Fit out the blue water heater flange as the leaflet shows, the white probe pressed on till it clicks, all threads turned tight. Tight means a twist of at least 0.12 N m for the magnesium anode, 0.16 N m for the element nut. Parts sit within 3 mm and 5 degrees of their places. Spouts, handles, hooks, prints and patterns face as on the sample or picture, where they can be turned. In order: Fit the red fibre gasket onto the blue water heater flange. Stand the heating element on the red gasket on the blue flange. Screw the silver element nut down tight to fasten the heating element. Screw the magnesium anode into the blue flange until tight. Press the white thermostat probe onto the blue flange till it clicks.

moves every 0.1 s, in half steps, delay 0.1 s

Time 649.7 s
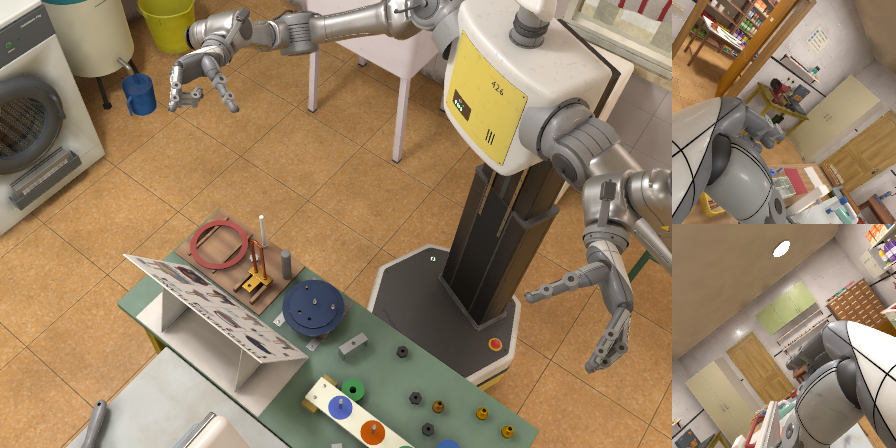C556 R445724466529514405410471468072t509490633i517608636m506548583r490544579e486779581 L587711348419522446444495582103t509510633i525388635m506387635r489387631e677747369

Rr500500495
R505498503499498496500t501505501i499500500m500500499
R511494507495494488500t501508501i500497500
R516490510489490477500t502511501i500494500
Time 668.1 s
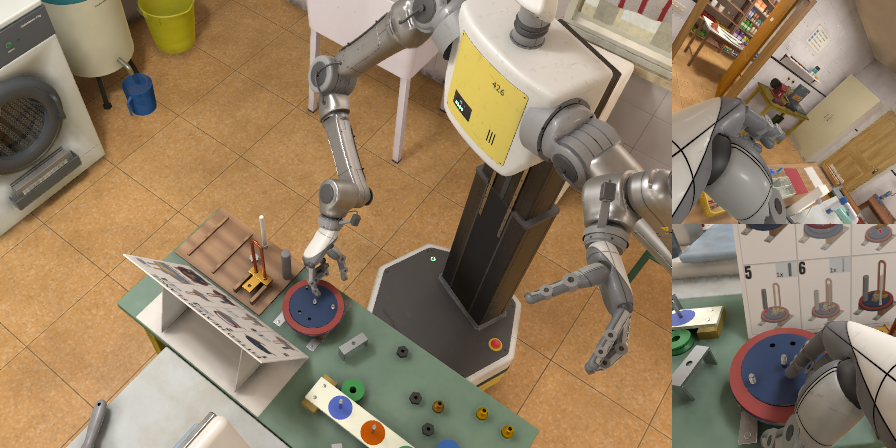C556 R508870453537582456414512450042t513516634i515600635m507547580r489544571e508808575 L587711348419522446444495582103t509510633i525388635m506387635r489387631e677747369

R484430515506536508500i501493501
R479424517510546509500i501489502
R475424518515554508500i501492501
R471428517516556508500e515522450
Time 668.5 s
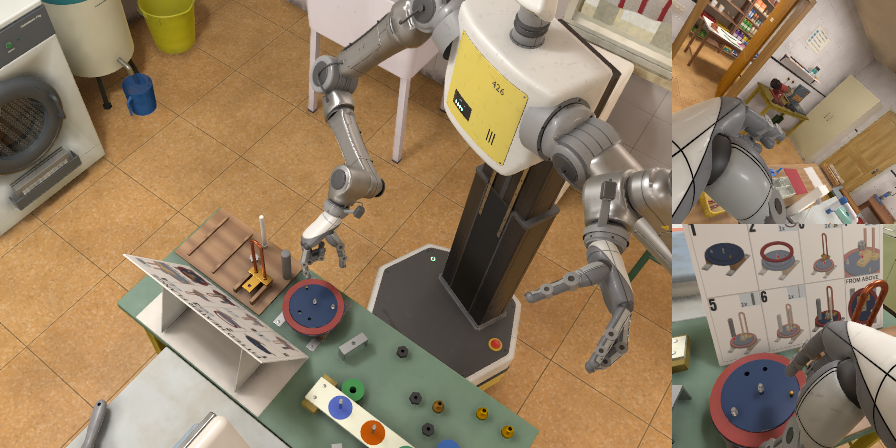C556 R503856456520586453403509476048t511507634i516597635m507547580r489544571e510809575 L587710349419521446444495582103t509510633i525388635m506387635r489387631e677747369

R467430516516556508500e508520434
R461432515517558506500e507518421
R459438515518556502500e505514415
R460450513514548501500e501506422
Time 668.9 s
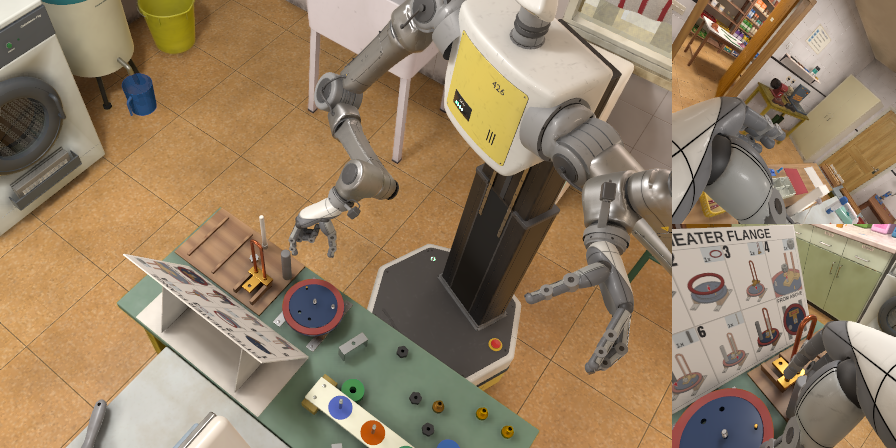C556 R495842459498591459402506518047t511507634i516595635m507547580r489544571e512813563 L587711348419522446443495582103t509510633i525388635m506387635r489387631e677747369

R462462511512540501500
R464464503510534502500e547526427
R449466506512536501500e616556399
R422470514515546498500e634546367
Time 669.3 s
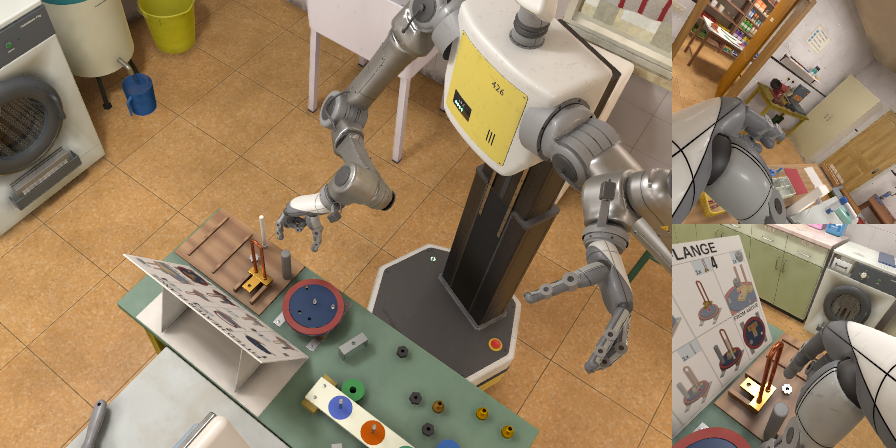C556 R485833461487594469411503545047t511507634i516595635m507547580r489544571e516816549 L587710348419522446443495582103t509510633i525388635m506387635r489387631e677747369

R411486517515544498500e580510380
R413506511511530499500
R424518508506516501500
R440518508
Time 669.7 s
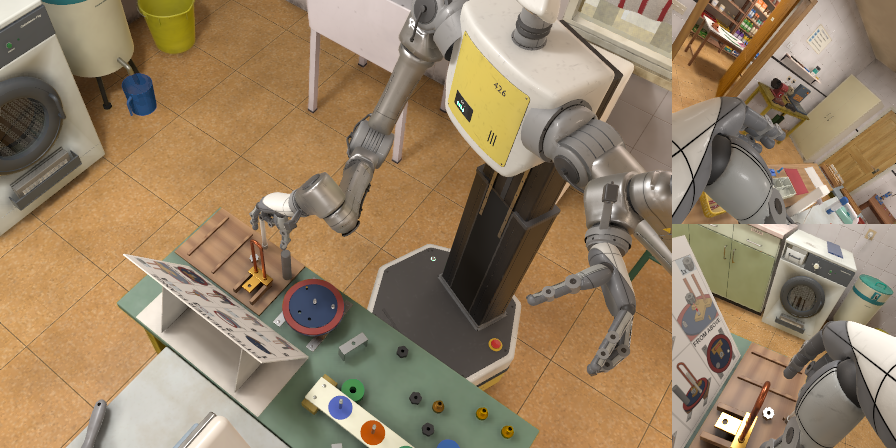C556 R468831463484597481426501567047t511507634i516595635m507547580r489544571e532820527 L587711348419522446443495582103t509510633i525388635m506387635r489387631e677747369

R464512505500502502500
R486504505
hold
hold
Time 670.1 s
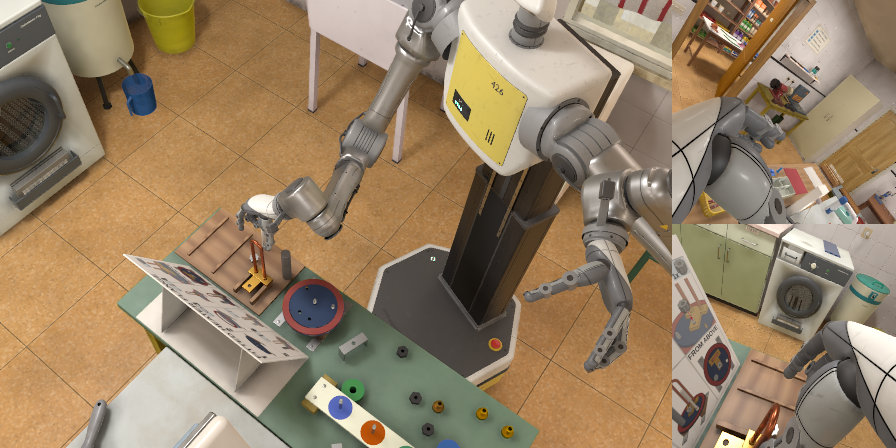C556 R461834464483597482427500568047t511507634i516595635m507547580r489544571e529819526 L587710349419522446444495582103t509510633i525388635m506387635r489387631e677747369

hold
R500522502t501502500i500496500
R502544500500500502500t501505500i500495500
R504552501t502508500i500495500
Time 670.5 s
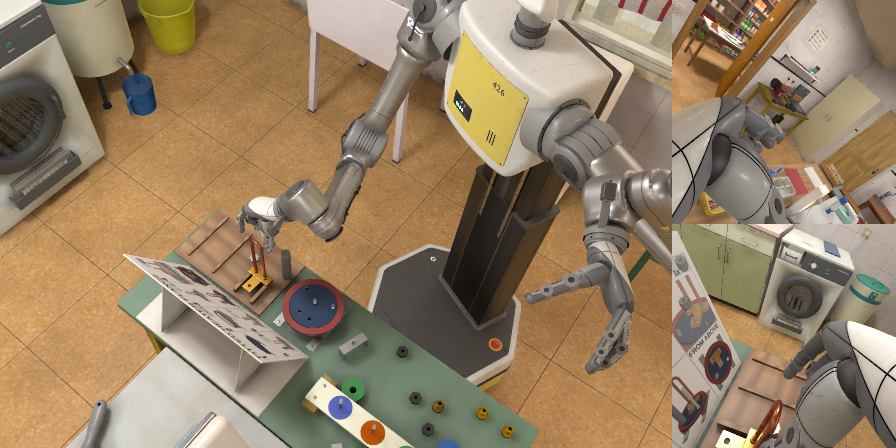C556 R461837463483597482427500568046t512508634i517593635m507547580r489544571e529819526 L587711348419522446444495582103t509510633i525388635m506387635r489387631e677747369

R504550501t502508500i500495500
R502546500t501502500i500495500
R501542502t500502500e504504509
R501534504i500497500e500502508
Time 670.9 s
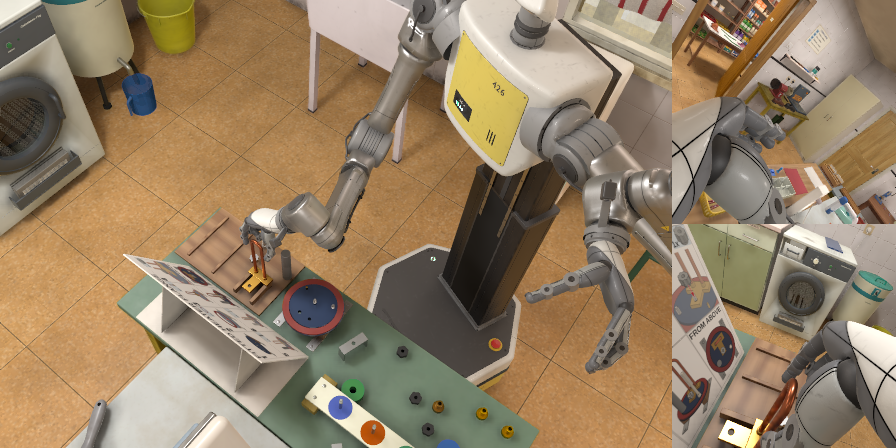C556 R461848463482597482427499568035t513515634i517587635m507547580r489544571e532821528 L587710348419522446444495582103t509510633i525388635m506387635r489387631e677747369

R499526504
R501514502t500497500i499500500
R501504502t500503500i500494500r500500499
Rt500499500i499500500r500499500
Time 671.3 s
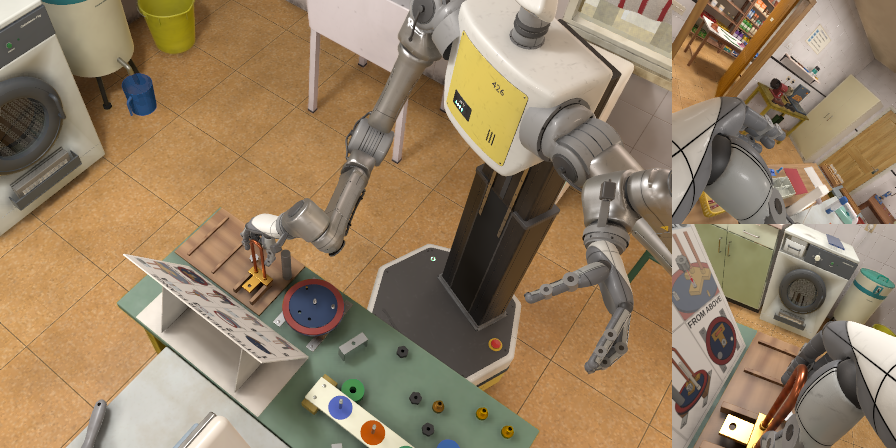C556 R461853463482597482427499568035t513515634i516585635m507547580r489544571e533821530 L587710348419522446444495582103t509510633i525388635m506387635r489387631e677747369

Rt500501500i500498500r500499500
Ri500499500r500500501
R501498504t501504500i501495500
R501496504i500495500r500501500
R501496504t501505500i500495500
